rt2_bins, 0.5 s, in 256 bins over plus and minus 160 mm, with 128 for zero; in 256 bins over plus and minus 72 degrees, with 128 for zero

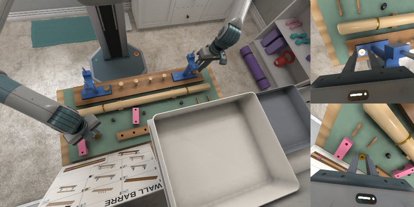R 732 -166 43, 15 9 -99, -51 86 0, 26. L 497 432 78, 0 -17 -99, -1 -99 17, 42. Base. Camera 838 16 772, -27 18 -95, 25 96 11

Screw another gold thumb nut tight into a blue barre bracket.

0 81 119 157 129 128 157 255 183 142 142 132 120 142 171 128 128 128
